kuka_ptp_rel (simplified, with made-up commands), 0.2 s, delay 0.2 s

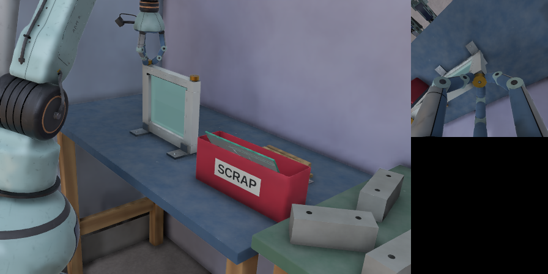R joints -49 18 81 -9 73 12, 348 382 237, 0 1 -100, 77 64 1, 19, tips 0 -19 145, 16 10 146, -11 10 145. Torso joints 146. Base. Camera -85 -907 512, 42 83 -36, 90 -43 5

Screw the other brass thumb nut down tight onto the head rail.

PTP_REL {A1 0.01, A2 0.05, A3 -0.06, A4 0.00, A5 0.02, A6 -0.01}
GRIP(22.6)
SET_thumb({thumb_x 0.0, thumb_y -7.3, thumb_z 2.1})
SET_index({index_x 8.7, index_y 3.8, index_z 3.0})
SET_middle({middle_x -7.5, middle_y 5.6, middle_z 3.1})
